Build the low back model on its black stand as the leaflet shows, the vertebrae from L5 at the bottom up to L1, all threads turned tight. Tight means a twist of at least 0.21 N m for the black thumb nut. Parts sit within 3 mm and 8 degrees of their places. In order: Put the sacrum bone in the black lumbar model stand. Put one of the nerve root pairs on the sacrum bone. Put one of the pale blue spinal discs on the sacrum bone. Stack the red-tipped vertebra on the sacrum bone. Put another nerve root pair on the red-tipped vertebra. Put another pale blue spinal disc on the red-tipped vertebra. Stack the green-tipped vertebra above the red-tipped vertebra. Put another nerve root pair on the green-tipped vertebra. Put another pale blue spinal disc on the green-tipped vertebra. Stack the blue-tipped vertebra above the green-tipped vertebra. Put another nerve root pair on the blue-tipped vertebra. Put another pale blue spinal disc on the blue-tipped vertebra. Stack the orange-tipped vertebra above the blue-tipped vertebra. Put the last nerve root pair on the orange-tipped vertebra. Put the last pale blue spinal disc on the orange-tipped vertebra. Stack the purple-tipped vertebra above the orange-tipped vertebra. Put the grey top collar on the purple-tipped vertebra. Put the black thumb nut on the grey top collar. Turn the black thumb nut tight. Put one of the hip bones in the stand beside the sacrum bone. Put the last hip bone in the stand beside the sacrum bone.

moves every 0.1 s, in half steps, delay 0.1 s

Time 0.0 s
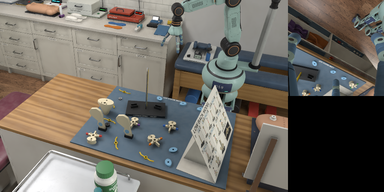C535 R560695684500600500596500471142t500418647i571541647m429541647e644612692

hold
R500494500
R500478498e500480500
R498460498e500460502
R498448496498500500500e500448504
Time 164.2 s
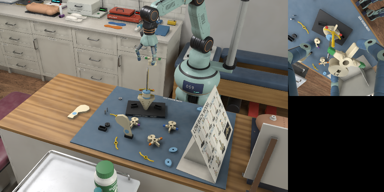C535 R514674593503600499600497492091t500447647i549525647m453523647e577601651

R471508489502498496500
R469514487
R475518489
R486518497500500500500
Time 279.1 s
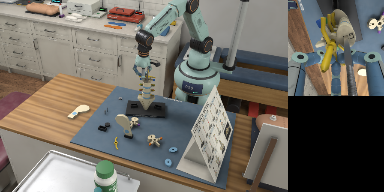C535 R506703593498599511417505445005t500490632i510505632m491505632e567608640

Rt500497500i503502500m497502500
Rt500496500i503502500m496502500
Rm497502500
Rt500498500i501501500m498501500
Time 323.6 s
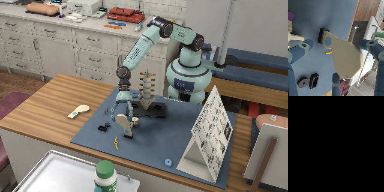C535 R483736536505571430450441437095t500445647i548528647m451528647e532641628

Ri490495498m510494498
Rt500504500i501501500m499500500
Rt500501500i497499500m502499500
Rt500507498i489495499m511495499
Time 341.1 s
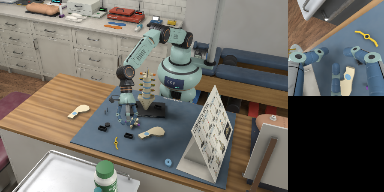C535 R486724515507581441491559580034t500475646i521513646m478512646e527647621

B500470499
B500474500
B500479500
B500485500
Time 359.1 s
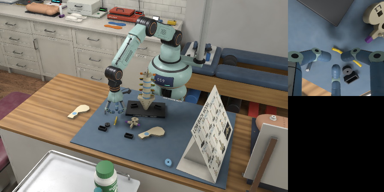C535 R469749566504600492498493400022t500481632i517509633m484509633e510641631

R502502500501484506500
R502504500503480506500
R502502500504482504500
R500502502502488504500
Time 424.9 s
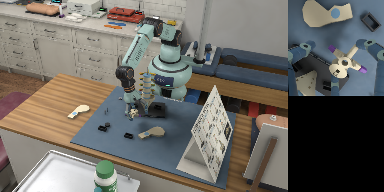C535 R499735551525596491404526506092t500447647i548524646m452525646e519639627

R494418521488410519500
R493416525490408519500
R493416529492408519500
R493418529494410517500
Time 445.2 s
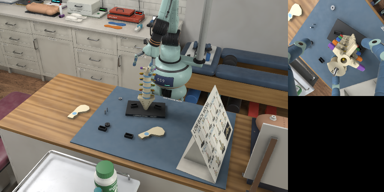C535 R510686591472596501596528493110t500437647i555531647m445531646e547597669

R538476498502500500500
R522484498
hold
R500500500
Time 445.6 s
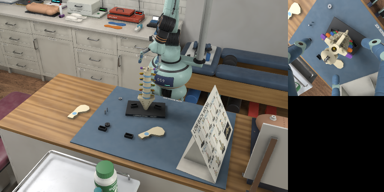C535 R517682590471596502595529493110t500437647i555531647m445531646e549596671

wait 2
Rt500497501i502501501m498501501
Rt500490501i508505501m492505501
Rt500488501i513507501m487507501
Rt500485499i513507499m487508499
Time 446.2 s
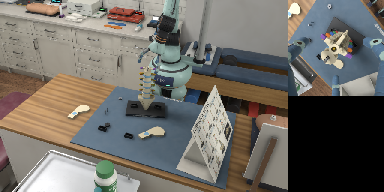C535 R517682590471596502596529493123t500431648i560535648m440535647e549596671

Ri508505499
hold
hold
hold
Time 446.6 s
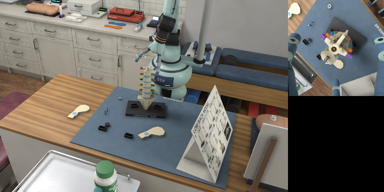C535 R517682590471596502596529493142t500418647i571541647m429541646e549596671

R494490499498508498500t500506500i495497500m505497500
R486480500496516498500t500513500i490494500m511494500
R476472501494528495500t500512500i490494500m510494500
R468468503493538493500t500509500i491495500m510494500
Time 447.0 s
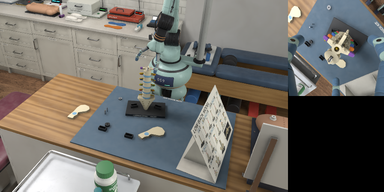C535 R515679590473596503595527485130t500428647i563537647m437536647e549596671

R459470508491548493500t500506500i491494500m510494500
R455476511491554493500t500504500i491494500m510494500
R452482515491558493500t500505500i491495500m510494500
R452488517491560493500t500506500i490495500m510494500
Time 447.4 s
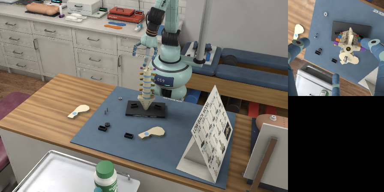C535 R506673592480598505584520449106t500436647i552530647m449529647e546596671

R451494521490560495500t500508500i490495500m510494500
R453496521490558495500t500509500i490494500m510494498
R455498521492558495500t500509500i490494496m510494493
R455500523492558495500t500508499i490494491m510494489
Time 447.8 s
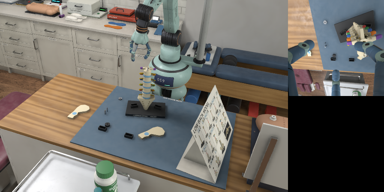C535 R496671597487599505553511416081t500446647i541524647m462522646e543597671

R453504523492558495500t500508500i489494487m511494489
R451510523492558495500t500512494i490494490m510494493
R449524521495560493500t500512491i492495494m503498496
R450536519495558493500t500512488i497498498m502499498
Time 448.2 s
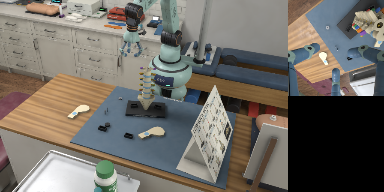C535 R486673602493600504512505401052t500459643i527516634m475515634e539598671

R452550515494552495500t500511491i497498499m502499499
R457560511494544497500t500509496i499500500m501500500
R463568506496536498500t500500503i496498498m504498498
R472570503498528498500t500494504i499500500m501499500
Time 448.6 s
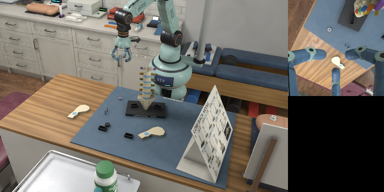C535 R476685605498600502475501403040t500472634i524514633m476514632e532600668

R477574504498522500500t500499498
R481574504498516500500t500503496i501500501
R488574503498512500500t500505497
R490574503498510500500
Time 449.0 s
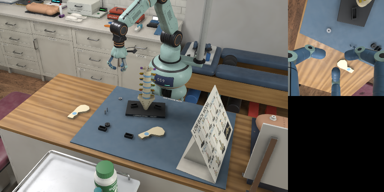C535 R471701606500600501460501408039t500470633i523513633m477513632e526603664

R491576505500510500500t500502499
R493578507500510500500t500501500
R497576510498508500500t500501500
R499576512498508500500
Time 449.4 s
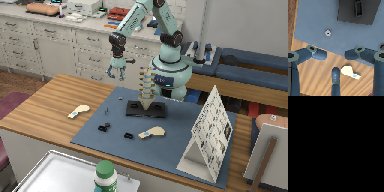C535 R470717607500600501453501412038t500473633i523513633m477513632e521608660

R500576514500510500500
R500576516500510500500
R502574518500510502500
R504572521500510502500
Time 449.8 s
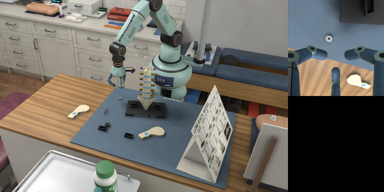C535 R470734610501600500447501415037t500473633i523513633m477513632e516612656

R506566521498510500500
R506558521500508500500
R504542517500506500500
R505528511500504500500
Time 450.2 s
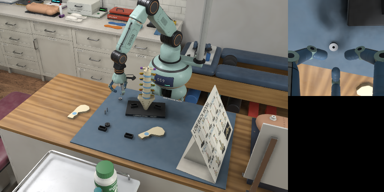C535 R471747614500600500442501419037t500473633i523513633m477513632e512617652

R503514506
hold
R500500500
hold
R500502500
R500516500
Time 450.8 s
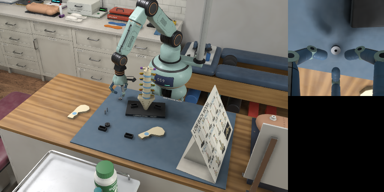C535 R471750615500600500441501420037t500473633i523513633m477513632e510619652

R500530500500502502500
R500536500
R500534500
R498530500
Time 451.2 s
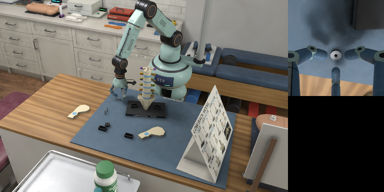C535 R472756616500600500440500420037t500473633i523513633m477513632e509622649

R500526500
R500514500
R500506500
hold
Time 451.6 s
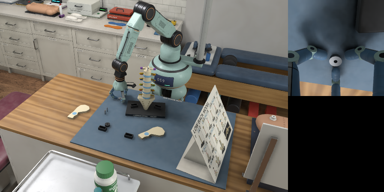C535 R471760615500600500440500420037t500473633i523513633m477513632e507625647

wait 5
R500502500i500501500
hold
Rt500505500i496498500m504498500
hold
Rm504498500
Rt500503500i496498500m504498500
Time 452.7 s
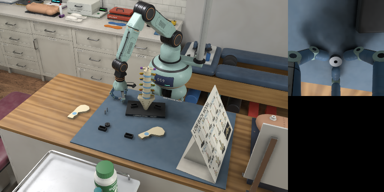C535 R471761615500600500440500420030t500478633i520512632m480511632e507625647

Rt500503500i496498500m504498500
Rt500503500i496498500m504498500
Rt500503500i496498500m504498500
R500502500t500504500i496497500m504498500
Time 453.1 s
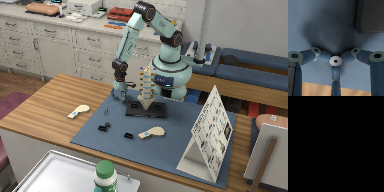C535 R471761615500600500440500420022t500481633i516510632m484509632e507625647

Rt500499500i500499500m501500500
Rt500501499i497498498m503498498
R500502500t500502498i496497497m504497497
Ri496498497
Rt500503499i496498498m505498498
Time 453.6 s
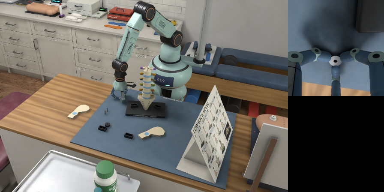C535 R471761615500600500440500420019t500481632i515508632m486508632e507625647

hold
R500502500m504498498
hold
hold
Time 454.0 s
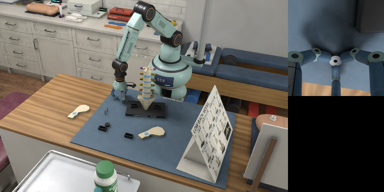C535 R471761615500600500440500420019t500481632i515509632m486508632e507625647

hold
R500492500
R500482500
R500468500
R500454500498500500500
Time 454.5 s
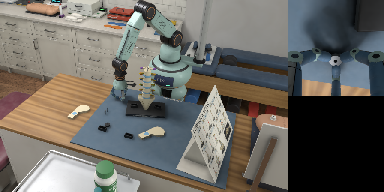C535 R471758616500600500440500420019t500481632i515509632m486508632e507624648

R504434496498502500500
R509414493500504500500
R517398492500506498500
R523390492500508498500
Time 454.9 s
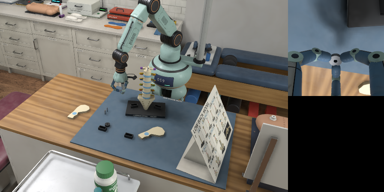C535 R473742614499600499438499421019t500481633i515509632m486508632e513616654

R528390497500510498500
R530392499502510498500
R534392498502512498500
R539394494500514500500
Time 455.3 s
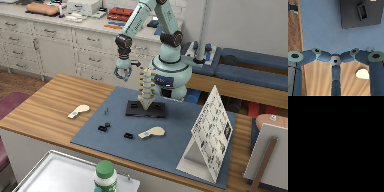C535 R479718614500600499433500426019t500481633i515509632m486508632e525604663

R546396485500518500500
R551398475502522498500
R553408459502528498500
R554418445500532498500
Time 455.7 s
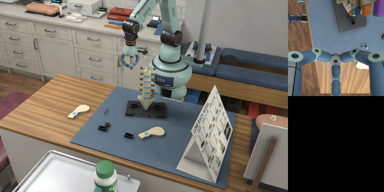C535 R489696610499600500423499437019t500481633i515509632m486508632e537598672

R559428434500534498500
R562440428500536498500
R562450428500536498500t500503498i496497498m503497498
R561458434500534498500
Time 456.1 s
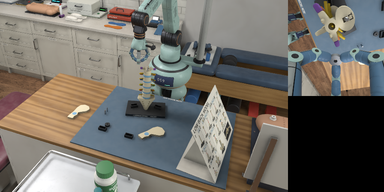C535 R502681596500600500409500459019t500481633i515509632m486508632e541597671

R545488457500524500500
R524516478500514500500
R509518493
hold
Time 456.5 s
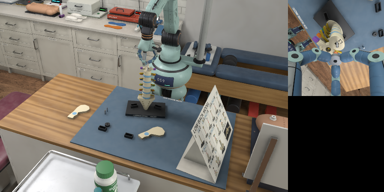C535 R510679588499600501403500474019t500481632i515508632m486508632e542599666

hold
hold
R507510487500500498500
R515518475500500496500
R512522481
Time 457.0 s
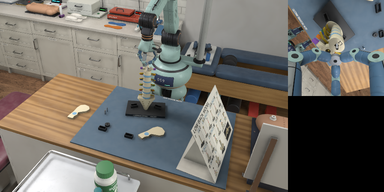C535 R511680587500600500403500474019t500481632i515508632m486508632e542599665

R503520494
R500514502
hold
hold
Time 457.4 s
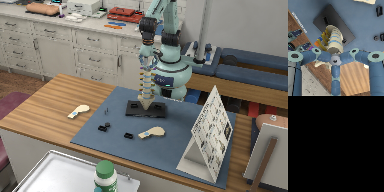C535 R512685584501600501403502474019t500481632i515508632m486508632e541600662

hold
R498510500498502498500
R498520500498504496500
R500516500
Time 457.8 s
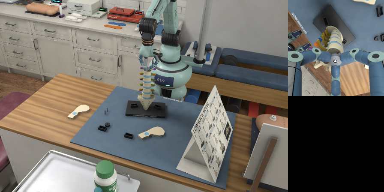C535 R512686584502600500403502475019t500481632i515508632m486508632e541600662

Ri498498498m503498498
Rt500501500i499499500m501499500
R500500500t500499500i501501500m499501500
Rt500497500i503502500m497502500
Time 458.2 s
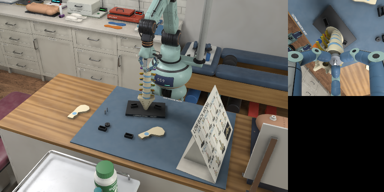C535 R512687584503600500403503476020t500481633i515508633m485508633e541601662

Rt500495500i504502500m496502500
hold
Rt500498500i503502500m497502500
hold
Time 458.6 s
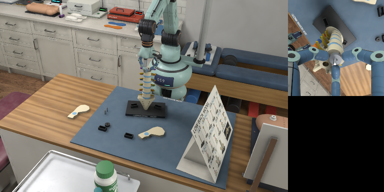C535 R512688584503600500403503476029t500476633i519511633m481510633e541601662

hold
Rm499501500
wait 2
R500480500
R497460494500498500500
R485460474500492500500
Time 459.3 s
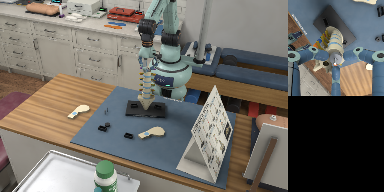C535 R512686584503600500403503476032t500476633i520512632m480512633e541601662

R469478452500484500500t500497500i503502500m497502500
R455510431500478502500
R446540420498474502500
R442558419498470502500
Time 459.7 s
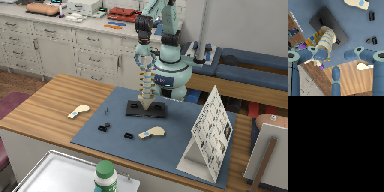C535 R506681575503600500406503465036t500474633i522513632m478513633e537605654

R444564424498470502500
R447572430498470502500
R449580436498472502500
R452586444498474502500
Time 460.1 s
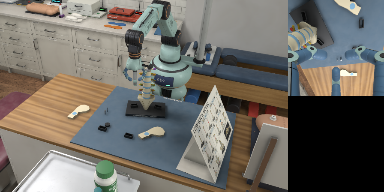C535 R494695558502600500416502446038t500473633i523514633m477514633e528622637

R453594451498474502500
R458600461498476504500
R463606468498478504500
R471606475498480502500
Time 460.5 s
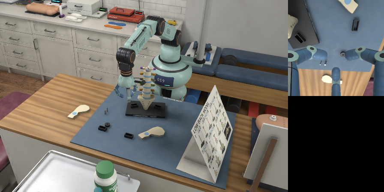C535 R484714548502600500428501431038t500473633i523514633m477514633e521640625

R474600481498482502500
R481582490500486502500
R487556495500492502500
R494530497498496500500
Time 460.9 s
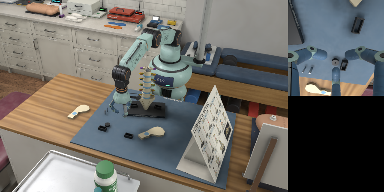C535 R479735544501600500438501422038t500473633i523514633m477514633e517656620

R498508498498498500500
hold
R500500500
hold
